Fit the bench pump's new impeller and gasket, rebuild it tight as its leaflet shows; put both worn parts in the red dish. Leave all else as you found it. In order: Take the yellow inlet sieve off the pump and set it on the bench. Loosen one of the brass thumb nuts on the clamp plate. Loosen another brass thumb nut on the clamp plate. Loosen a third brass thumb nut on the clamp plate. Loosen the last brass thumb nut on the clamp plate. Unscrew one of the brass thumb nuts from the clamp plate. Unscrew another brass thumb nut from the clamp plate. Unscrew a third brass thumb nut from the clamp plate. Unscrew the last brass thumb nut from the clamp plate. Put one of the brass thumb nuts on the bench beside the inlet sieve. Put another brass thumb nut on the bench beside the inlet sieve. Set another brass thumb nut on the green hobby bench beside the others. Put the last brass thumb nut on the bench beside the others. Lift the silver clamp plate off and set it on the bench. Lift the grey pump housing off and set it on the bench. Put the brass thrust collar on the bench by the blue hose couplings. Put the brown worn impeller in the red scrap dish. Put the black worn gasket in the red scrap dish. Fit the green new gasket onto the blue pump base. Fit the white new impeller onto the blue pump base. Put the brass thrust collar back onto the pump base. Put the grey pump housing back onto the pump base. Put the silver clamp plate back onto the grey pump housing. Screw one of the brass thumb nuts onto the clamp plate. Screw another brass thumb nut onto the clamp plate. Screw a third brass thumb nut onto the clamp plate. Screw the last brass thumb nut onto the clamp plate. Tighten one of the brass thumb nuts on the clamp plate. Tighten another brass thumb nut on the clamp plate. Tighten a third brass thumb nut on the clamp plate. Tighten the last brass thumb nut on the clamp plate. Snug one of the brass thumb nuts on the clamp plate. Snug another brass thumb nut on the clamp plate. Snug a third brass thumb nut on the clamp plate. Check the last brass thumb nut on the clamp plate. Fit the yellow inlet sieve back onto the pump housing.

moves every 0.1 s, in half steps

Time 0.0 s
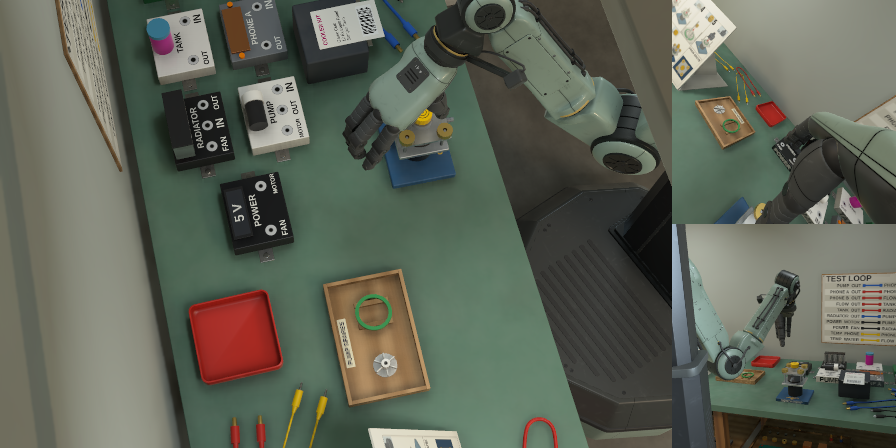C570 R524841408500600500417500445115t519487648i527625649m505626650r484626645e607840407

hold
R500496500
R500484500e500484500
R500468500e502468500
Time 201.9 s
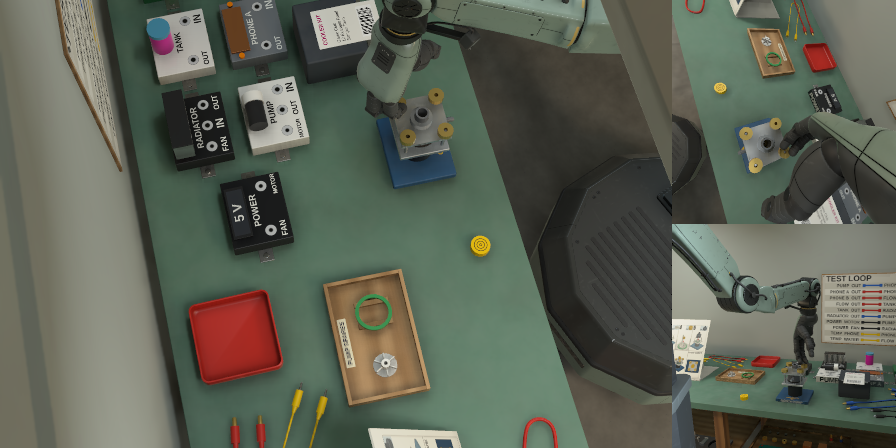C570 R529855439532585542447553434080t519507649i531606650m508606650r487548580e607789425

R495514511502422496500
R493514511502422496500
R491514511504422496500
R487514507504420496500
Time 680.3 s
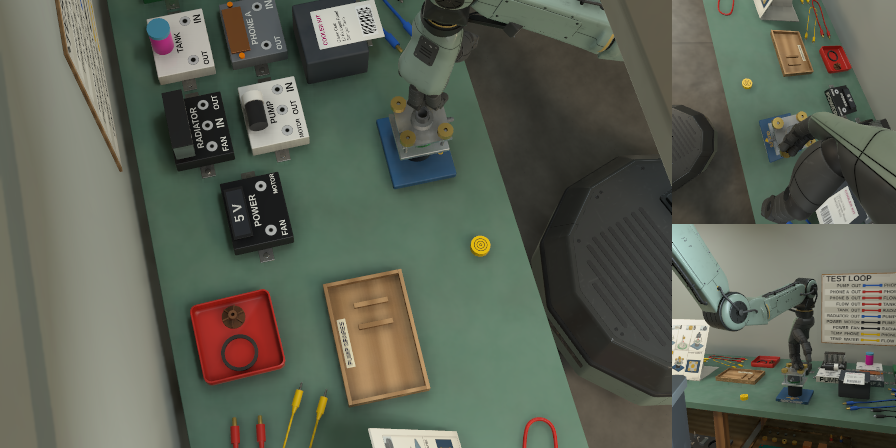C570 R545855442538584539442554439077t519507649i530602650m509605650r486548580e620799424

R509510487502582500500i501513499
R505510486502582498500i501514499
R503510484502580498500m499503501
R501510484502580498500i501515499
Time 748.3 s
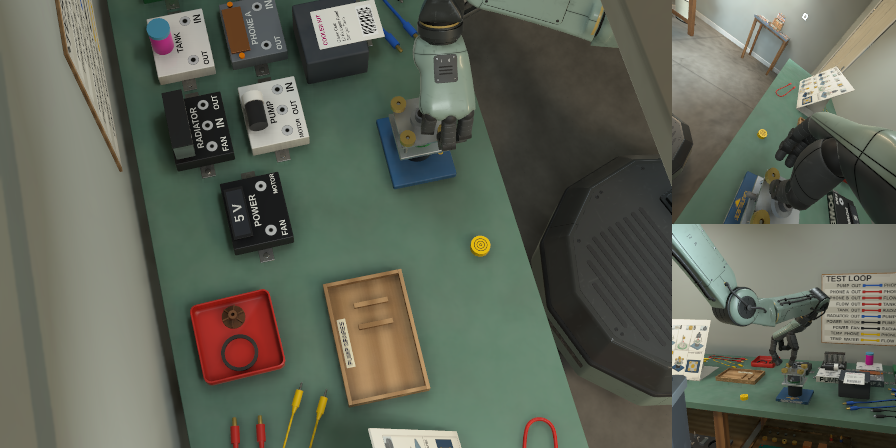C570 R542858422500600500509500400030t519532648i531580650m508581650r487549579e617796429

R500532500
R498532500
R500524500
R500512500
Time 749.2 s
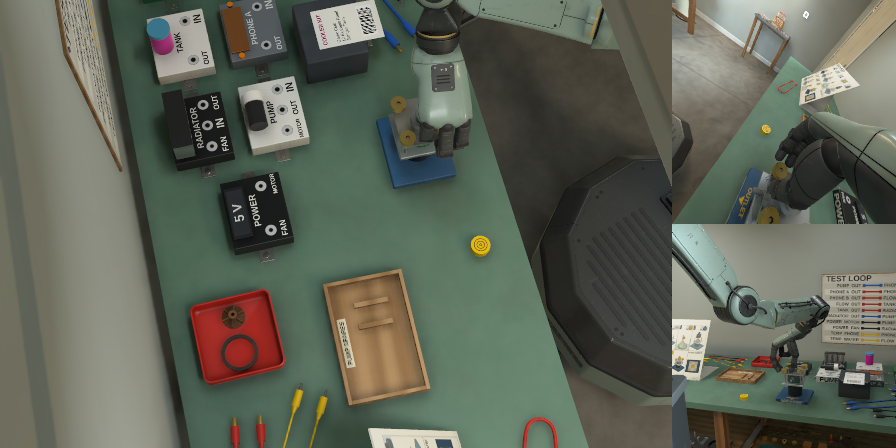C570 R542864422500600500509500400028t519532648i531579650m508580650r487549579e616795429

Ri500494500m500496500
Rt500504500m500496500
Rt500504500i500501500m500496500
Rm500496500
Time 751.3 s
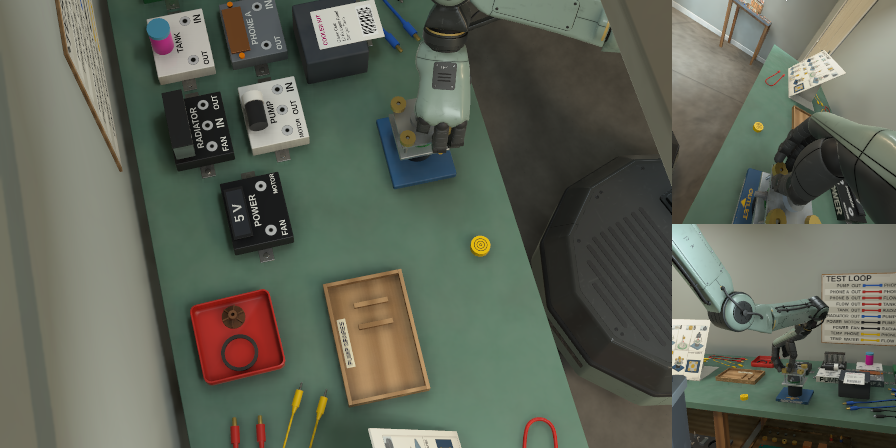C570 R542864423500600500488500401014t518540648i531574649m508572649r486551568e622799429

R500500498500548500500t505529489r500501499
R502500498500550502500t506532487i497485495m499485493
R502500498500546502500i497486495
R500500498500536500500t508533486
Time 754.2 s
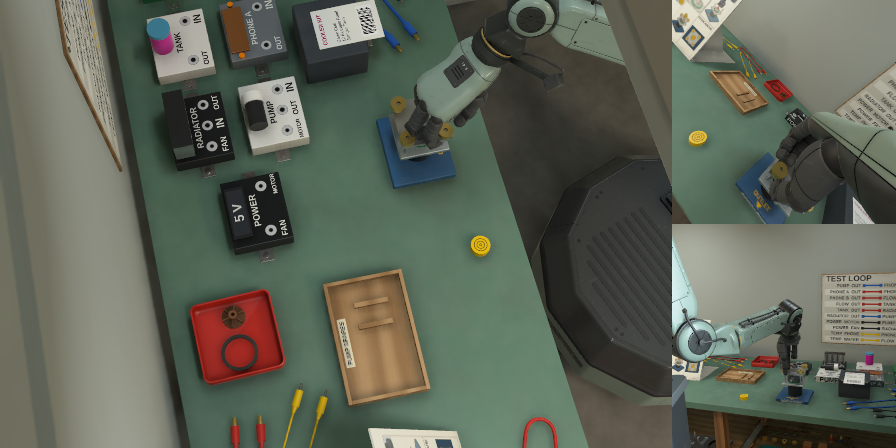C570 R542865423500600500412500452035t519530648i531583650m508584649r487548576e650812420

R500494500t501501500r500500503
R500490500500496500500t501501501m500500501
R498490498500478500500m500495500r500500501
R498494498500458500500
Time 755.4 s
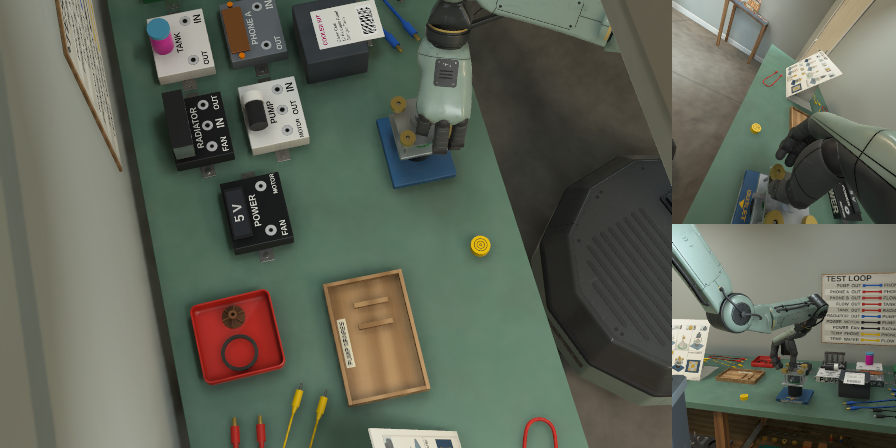C570 R542862422500600500496500400031t519531649i531581650m509582650r487548579e621798429

R500506500500472498500
R500508500500492500500
R502508500
R502506500
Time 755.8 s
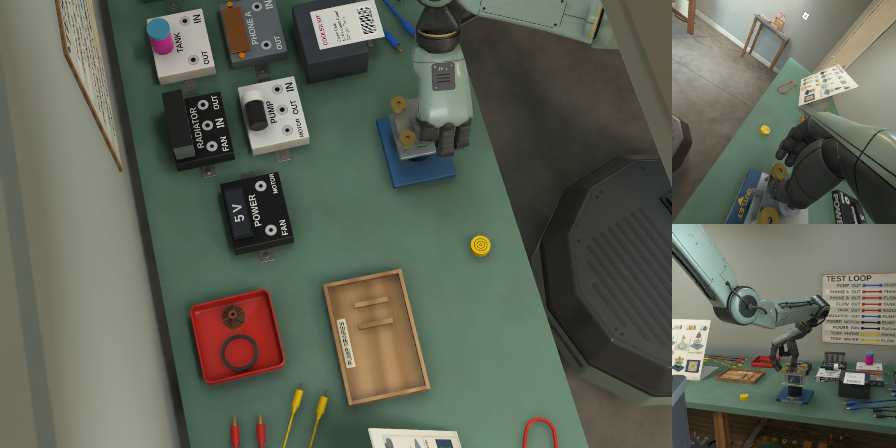C570 R542864422500600500509500400031t519531649i531581650m509582650r487548579e616795429

R500504500
hold
hold
hold
Rt500502500m500498500
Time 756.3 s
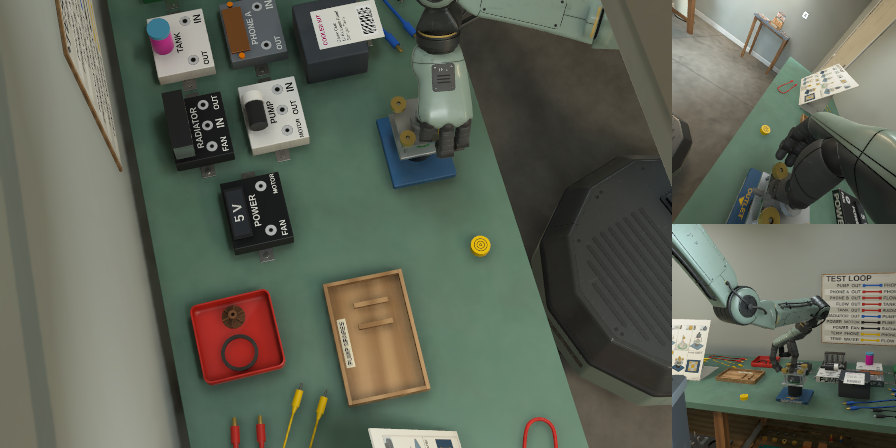C570 R542864422500600500508500400031t520531649i531581650m509582650r487548579e616795429

Rt500506500i500496501m500494500
hold
Rt500506500i500495500m500494500
Rt500505500i500494500m500494500
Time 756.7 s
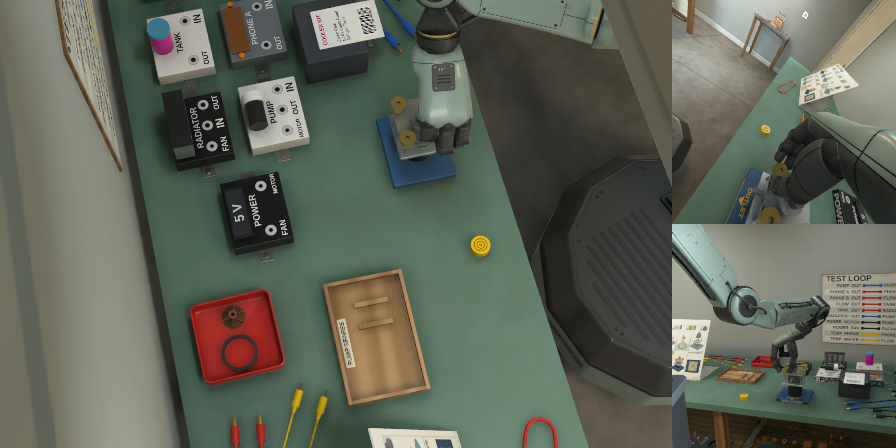C570 R542864422500600500508500400020t520537649i531577650m509575650r487548579e616795429

Rt500505500i500493500m500494500
Rt500501500i500494500m499499500
Rt501514496i498494498m499494497r500500499
Rt502527490i497489495m499488494r500500497
Rt503532487i497486494m499486493r500500496
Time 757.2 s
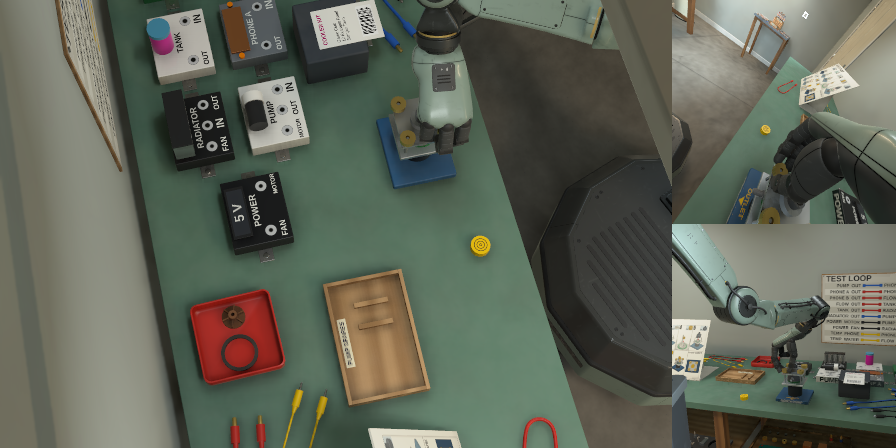C570 R542864422500600500508500400015t519539649i531574650m508572650r487548578e616795429

Rt503525491i498488496m499488495
Rt504527489i498486495m499487494r500500497
Rt505530488i497485494m500485493r500500497
Rt505534485i497483493m500484492r500500497
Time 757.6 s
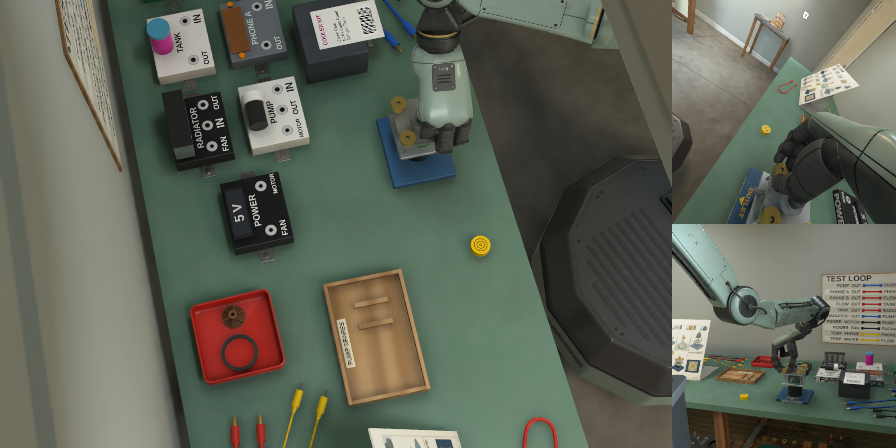C570 R542865422500600500509500400014t519540648i531573650m508572650r487548573e616795429

Rr500501497
Rt505534486r500501497
R500498498500502500500r500501497
R500498498500518500500
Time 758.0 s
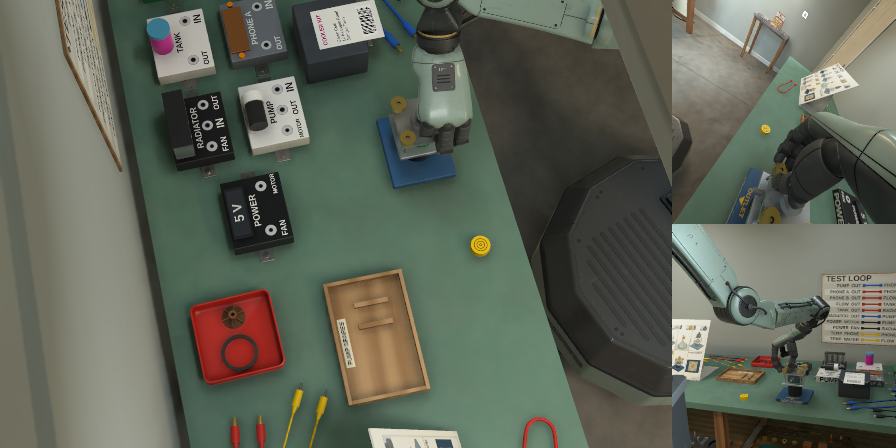C570 R542865422500600500506500400013t519540649i531573650m509572650r487550570e616795429

R500500498500534500500i497484494r500501498
R500498498500546500500
R500498498500552500500
R500500498500554500500t509534486m498482492r500502499
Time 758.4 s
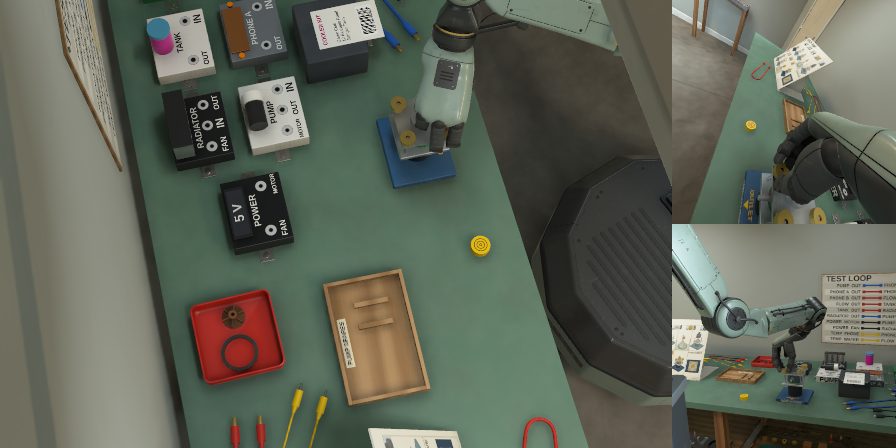C570 R543865422501600500471500404013t514540648i531572649m509573650r487550568e626802428

R498500500500554502500
R498498500500550502500t512534486
R498498500500542500500
R500498498500526500500
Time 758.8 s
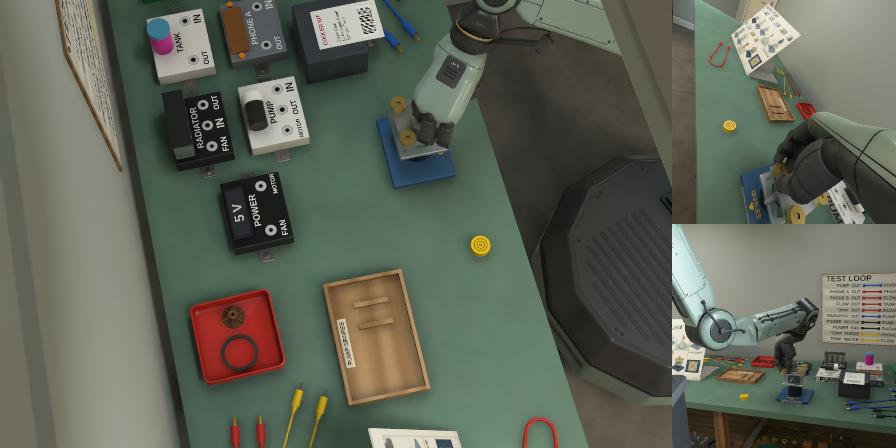C570 R542865423501600500443500418011t514541648i532572649m508571649r486552567e637807425

Rt514534485
hold
Rt516534485i496485494
Rt512526491i497488496m499489495
Rt504509498i499496499m500496499
R500500500t499500500i501500500m500501500
R500500500t500499500i500501500
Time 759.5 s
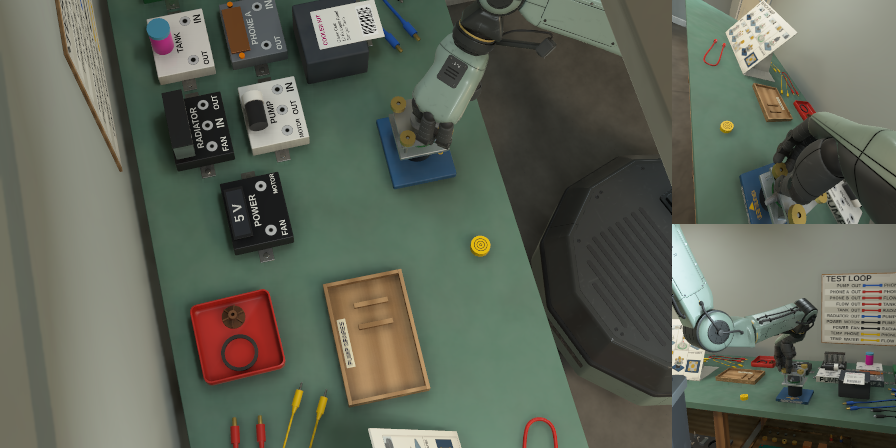C570 R542864423500600500440500420014t513539648i533573650m508572650r486552567e638808424

hold
Rt501500500i499501500m500501500
Rt501498500i500503500m500503500
Rt503493500i499508500m500507500r500498503
Rt506491500i499510500m500510500r500497507
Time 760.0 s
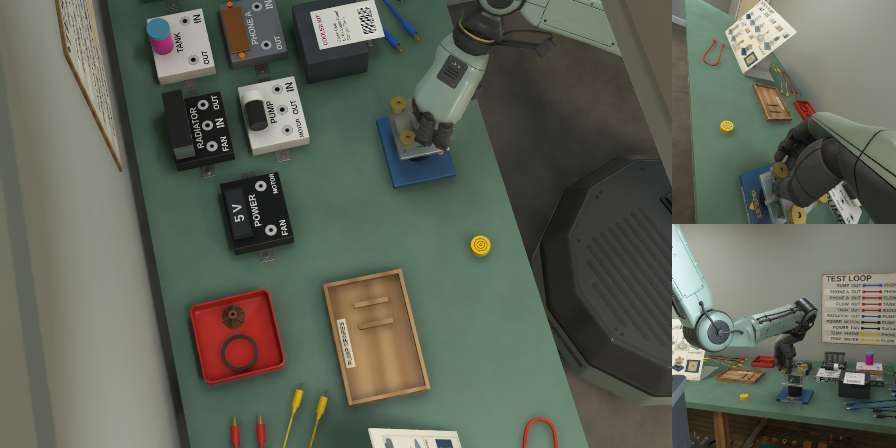C570 R542864423500600500440500420025t515534648i532579650m508577650r487551569e639808424

Rt505494500i499506500m500506500r500497508
Rt503498500i499501500r500498508
R500496500t501501500i500498500m500499500
R500478500i500498500r500500503
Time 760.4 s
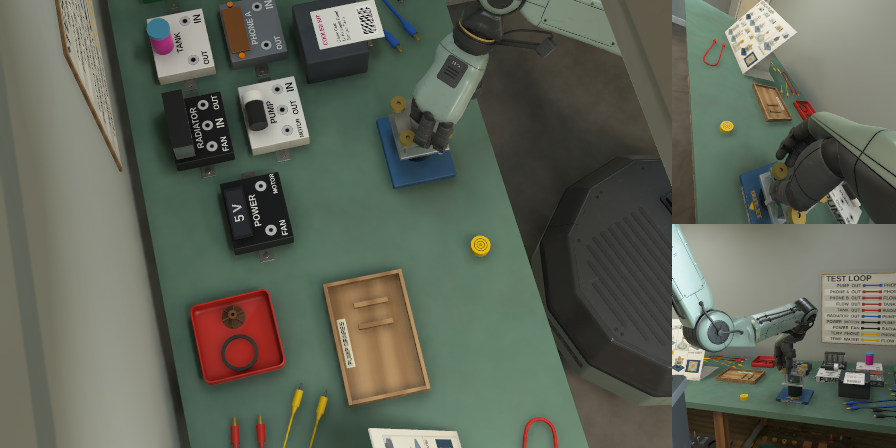C570 R542864423500600500440500420032t519531648i531582650m508581650r487548578e639808424

R500460500t501501500r500500502
R500454502500508500500
R499456506500520500500
R497466516500538500500
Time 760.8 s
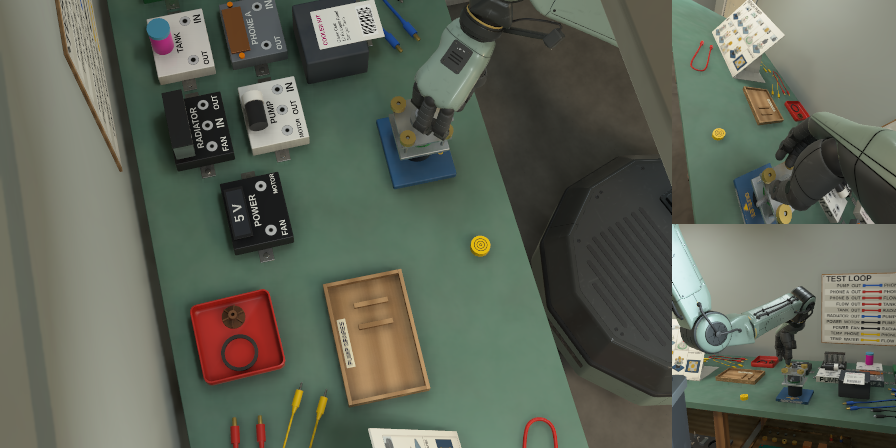C570 R542854424500600500431500428031t519531648i531581650m508581650r487548580e640808424

R494476526500554500500
R493486532500560500500
R493494535500562500500
R493504535500562500500
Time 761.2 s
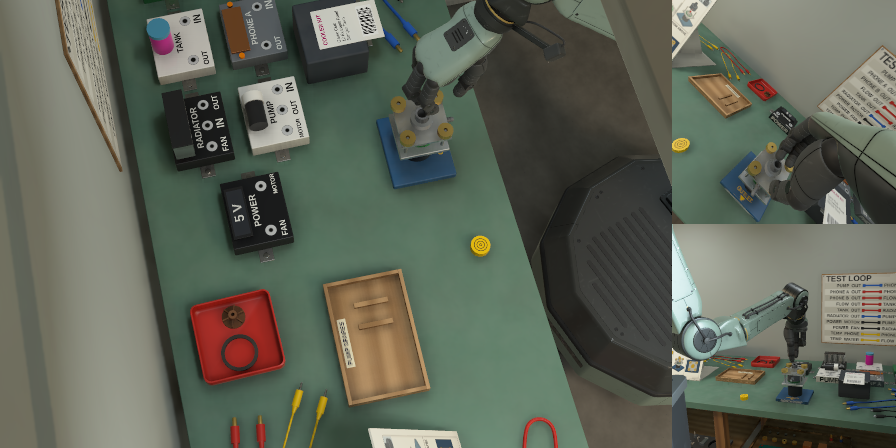C570 R541851430500600499408500461031t519531648i531581650m508581650r487548580e647811422

R491508535502562500500
R493514530502558500500
R496520522502550500500
R497524512502532500500
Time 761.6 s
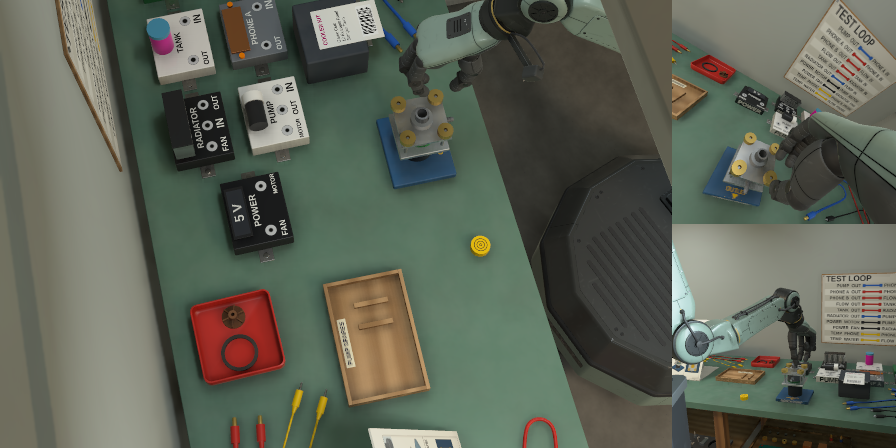C570 R539855437500600499400500507031t519531648i531581650m508581650r487548580e651812419

R498524504502514500500
R500516500
hold
hold
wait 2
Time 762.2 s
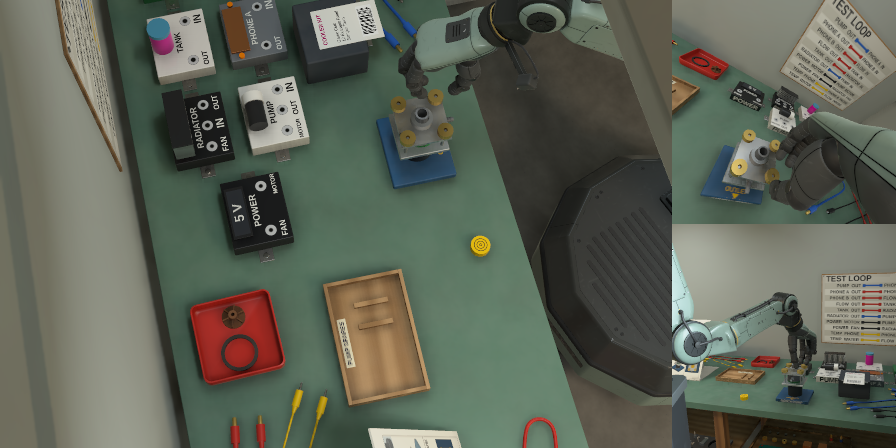C570 R539857437500600500401500510031t519531648i531581650m508581650r487548580e652812418

hold
R500518500500502500500
R502534500
R502534500
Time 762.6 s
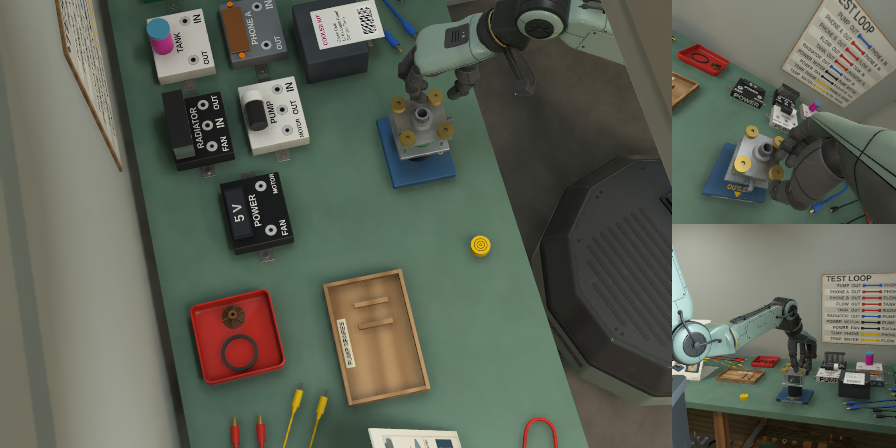C570 R539862437501600500401501511031t519531648i531581650m508581650r487548580e653812418

R500524500
R500512500
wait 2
Ri500499500m500499500
Rt500504500i500496500m500495500
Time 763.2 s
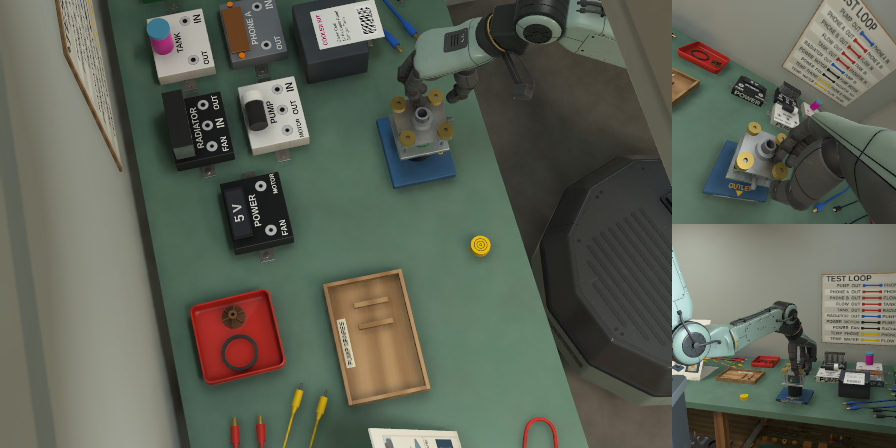C570 R539864437500600500401500511031t519531648i531581650m508581650r487548580e653813418

Ri500496500
Rt500504500i500496500m500495500
Rt500503500i500496500m500495500
Rt500503500i500496500m500495500
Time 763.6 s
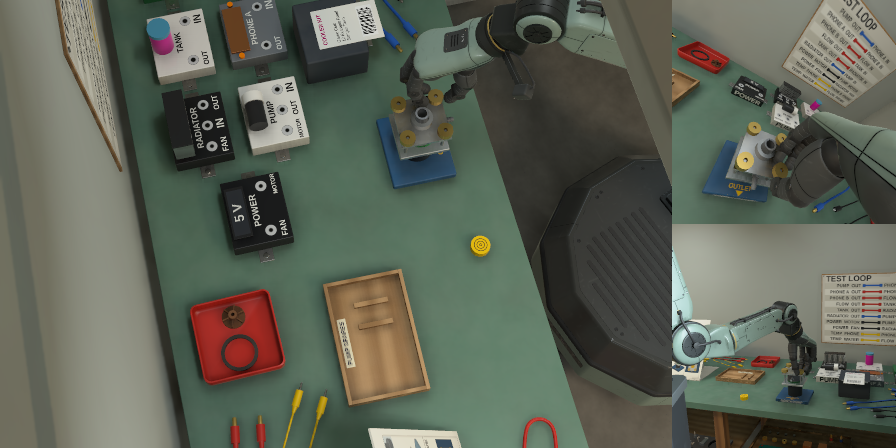C570 R539864437500600500401500511021t519535648i531576650m508575650r487548580e653813418

Rt500503500i500495500m500495500
Rt500501500i499500500m501500500
Rt501511497i499495498m500495497r500500499
Rt502524492i498489496m499489495r500500496
Rt504533487i498483494m499484492
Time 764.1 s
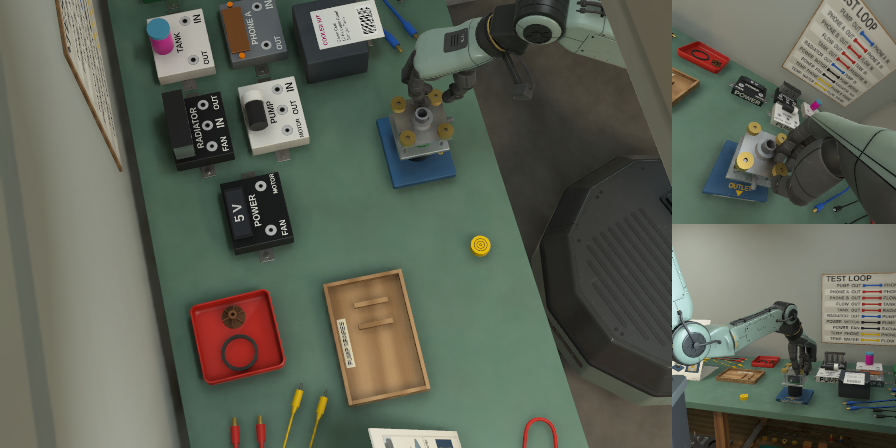C570 R539864437500600500401500511015t519539648i531573650m508572649r487548577e653813418

R500500500r500500496
Rt504532487i497483494m499484492r500500497
Rm499484493r500500497
Rr500501497
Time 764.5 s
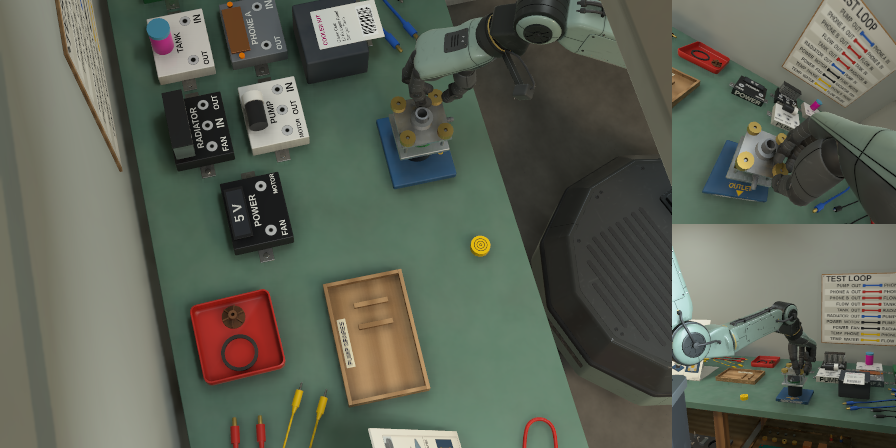C570 R539864437500600500401500511013t519539648i531572649m508571649r487548573e653813418

Rt505532487r500501497
R500500500500504502500
R500500500500518502500r500501497
R500500500500534500500
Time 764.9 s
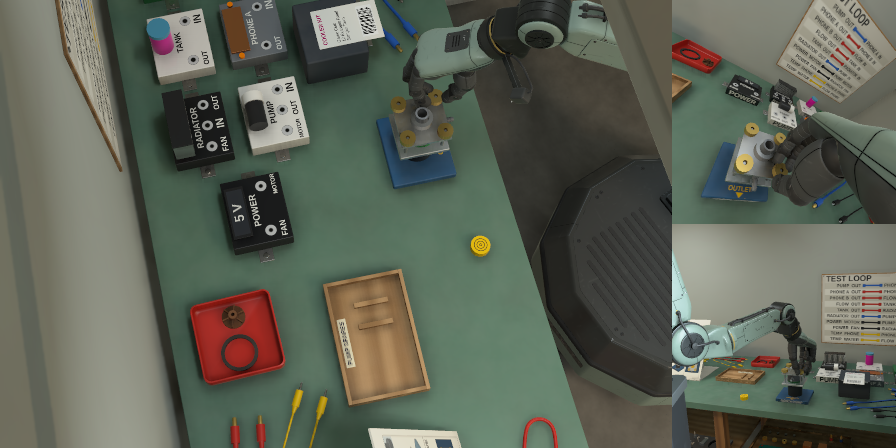C570 R539864437499600500401499517013t518539648i531572650m508571650r487549570e654813418

R500500500502546498500
R500500500502552500500t507532487m499483492r500501498
R500500500500554500500
R500500500500554500500t511532487i497486494m498482491r500502499
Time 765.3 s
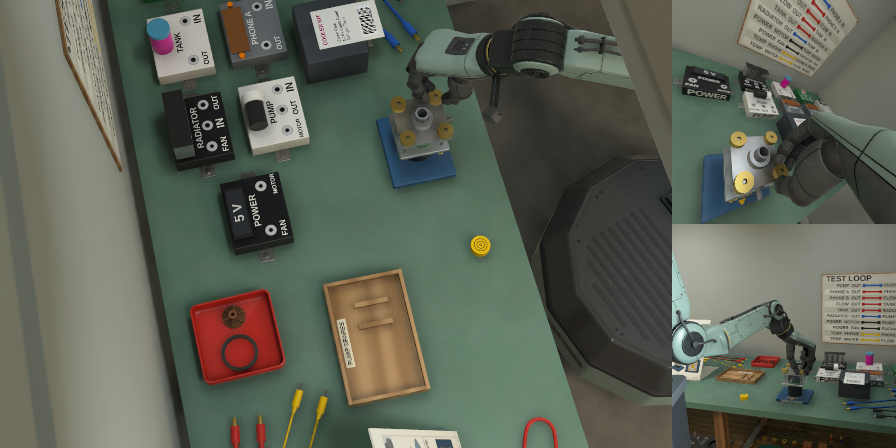C570 R539864437499600500417500556013t513539647i531570649m509573650r487551567e653813415

R500500500500550500500
R500500500500542498500t514532487i497487495m498481491
R498498500500524498500
Rt515532487i496485494m499485492
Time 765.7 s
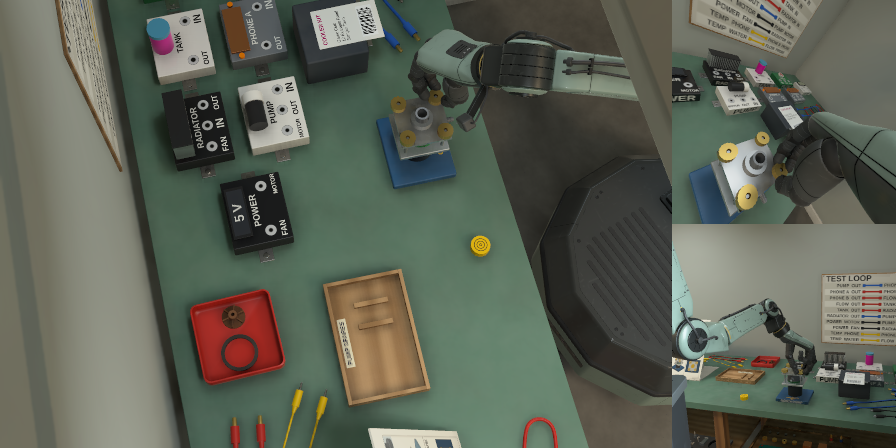C570 R539865437500600500433500575012t514540647i532571649m509570649r487552567e649812414

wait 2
R500500500t508517495i498492497m500492497
Rt499500500i501500500m501500501
Rt500499500m501501500
Ri500501500m501501500
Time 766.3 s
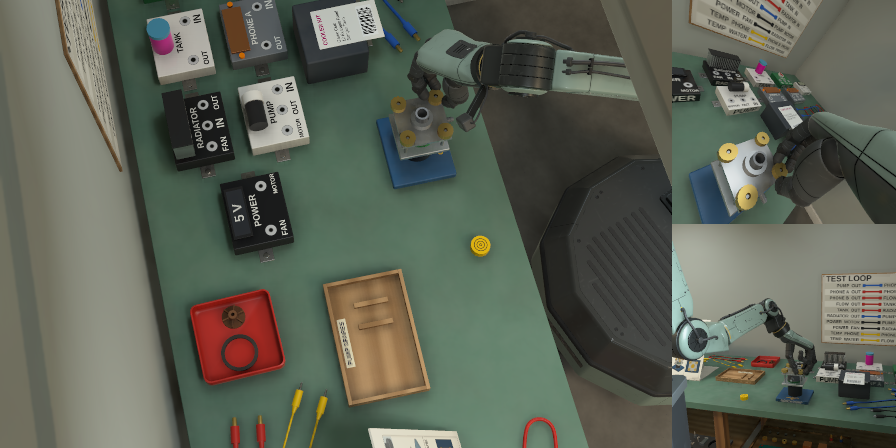C570 R539864437500600500433500574015t513538648i533572649m508571650r487552567e649812414

Rt501500500i499501500
Rt501499500i499501500m500501500
Rt501496500i499505500m500506500r500500501
Rt504492500i499509500m500511500r500498505
Rt505494501i499510500m500511500r500499506
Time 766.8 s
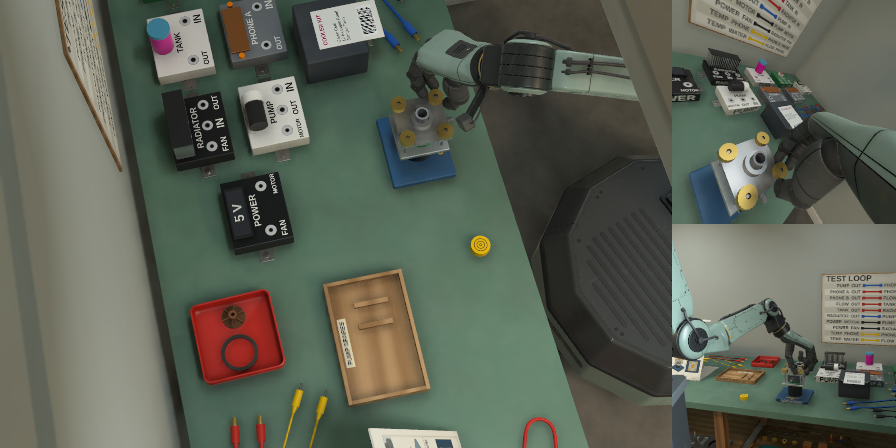C570 R539865437500600500433500575024t514534648i532578650m508577649r487552569e649812414

Ri499504500m500505500r500499506
R500496500t503498501i500501501r500499506
R502478500t502497500i500501500m500502500r500498505
R502460498i500502500r500498504
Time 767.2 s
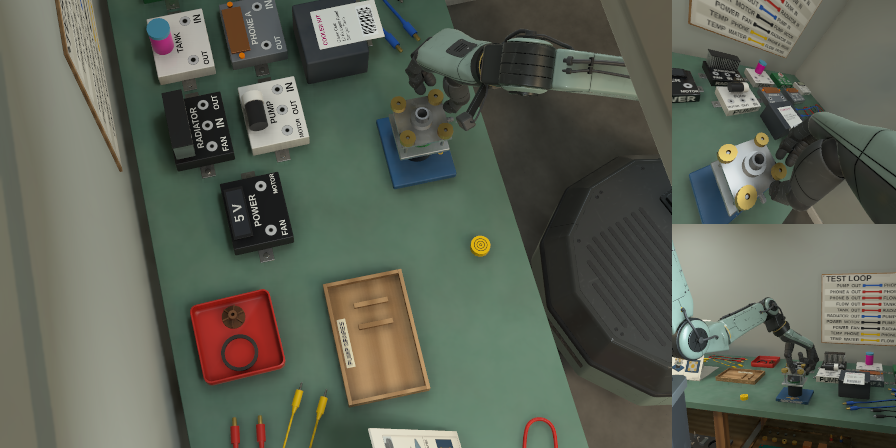C570 R539862437500600500433500575035t519529649i531583650m508583649r487550577e649812414

R503450490
R506448478
R517462449r500500501
R527482422500498500500
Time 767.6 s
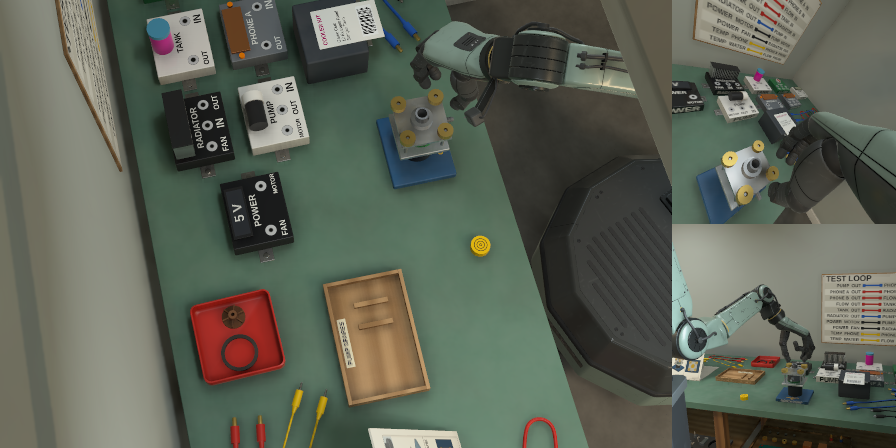C570 R541852431500600500433500575038t519528648i531585650m508585649r487548579e650812413

R532502409
R533516407
R532526409
R530534412498498498500
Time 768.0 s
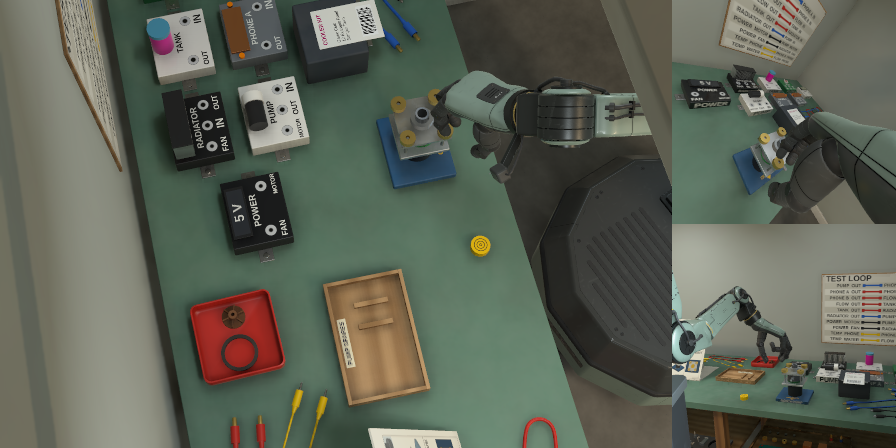C570 R549855411499600501433499574038t519528648i531585650m508585649r487548580e656813409

R528544416
R528550418498498500500
R525560424
R522568434498498500500
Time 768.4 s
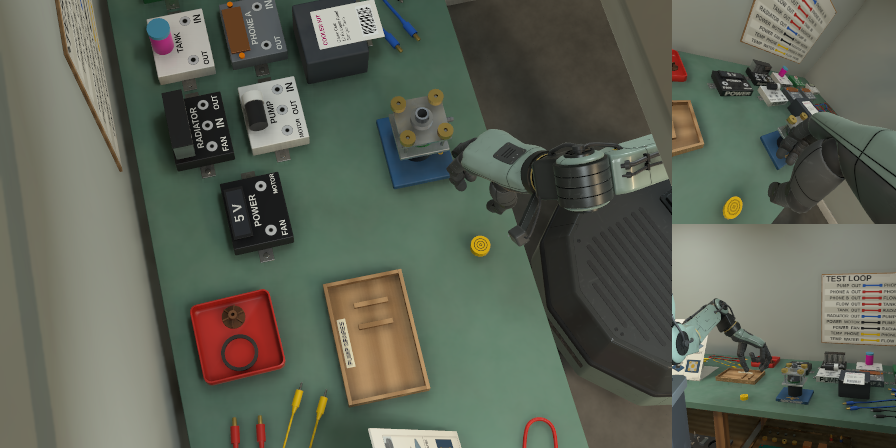C570 R555866393499600501432499573038t519528648i531585650m508585649r487548580e658813406

R517570449
R511568463498498500500
R508554479
R505536490
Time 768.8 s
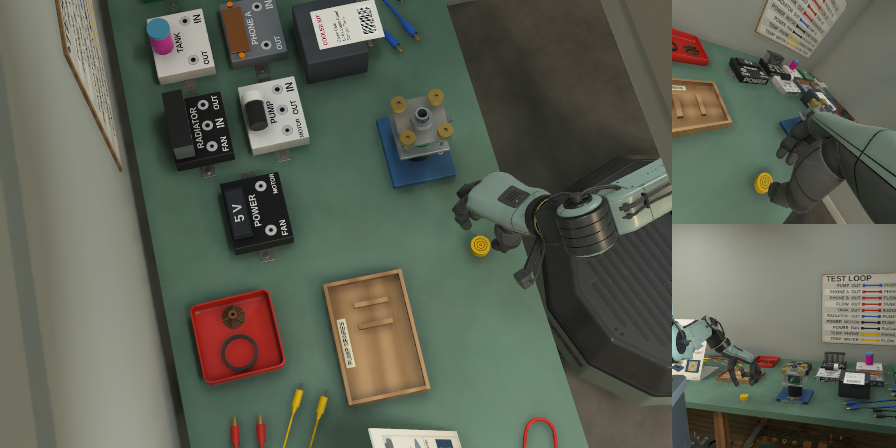C570 R558880384499600501431499573038t519528648i531585650m508585649r487548580e658813404

R502518496
hold
hold
hold
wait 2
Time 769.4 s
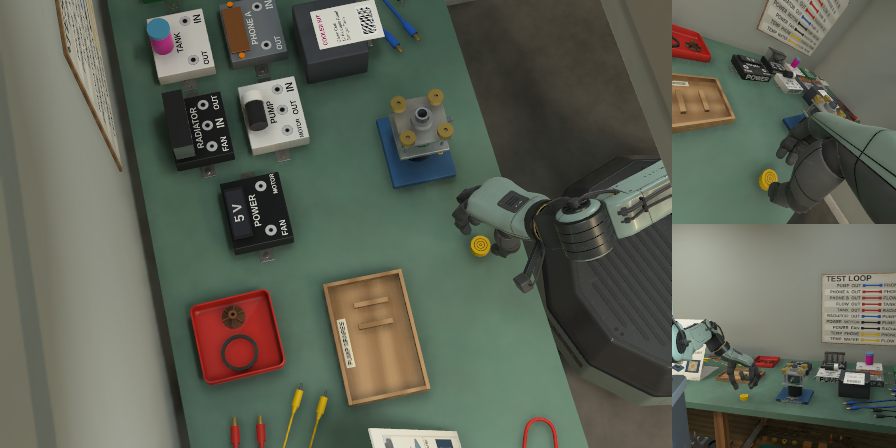C570 R558883383499600500431500572038t519528648i531585650m508585649r487548580e658813404

hold
R502516500500498498500
R502532498
R500538498
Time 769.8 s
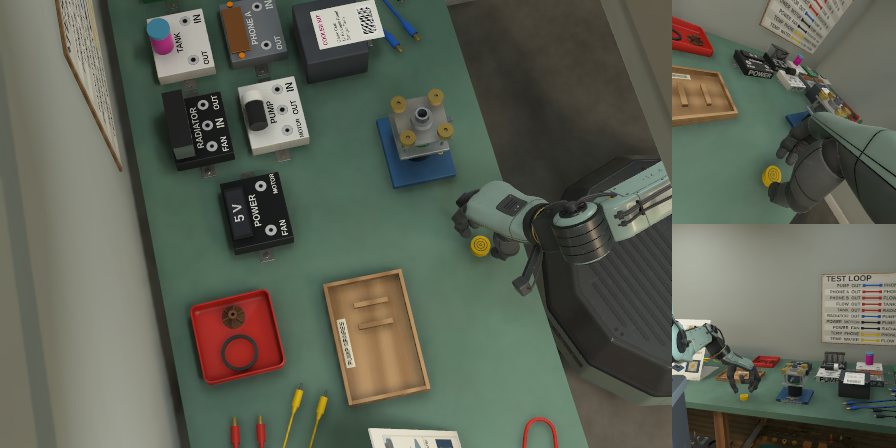C570 R558887383500600500430500572038t519528648i531585650m508585649r487548580e657813404

R500536500
R500528500
R500518500
R500508500
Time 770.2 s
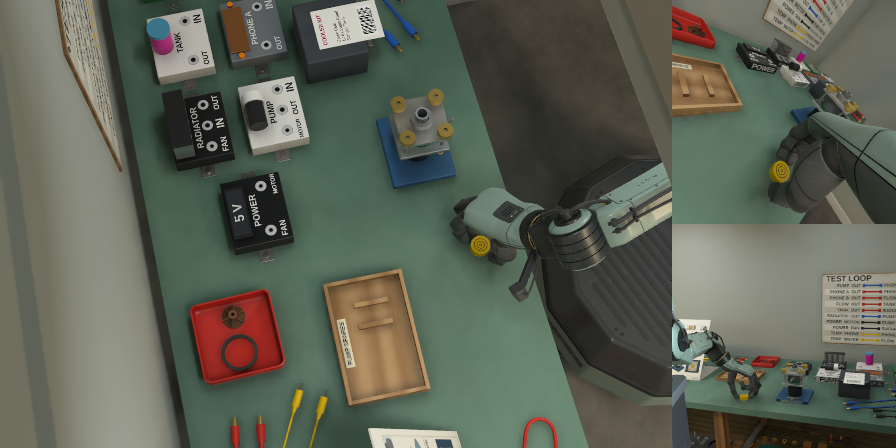C570 R558893383500600500430500572038t519528648i531585650m508585649r487548580e656813403

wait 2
R500500500
Rt500501500i500499500m500499500
Rt500504500i500495500m500496500
hold
Rt500504500i500495500m500496500
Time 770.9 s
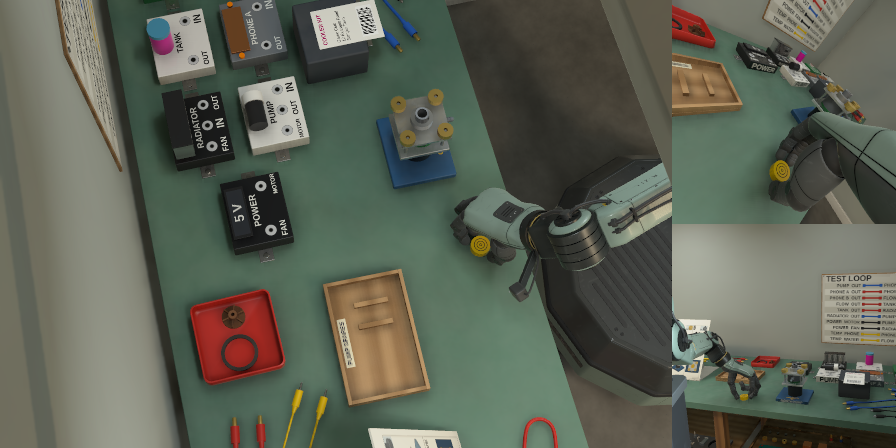C570 R558893383500600500430500572032t520531648i531581650m508582649r487548580e656813403

Rt500503500i500495500m500496500
Rt500503500i500495500m500496500
Rt500498500i499500500m500496500
Ri500501500m500496500
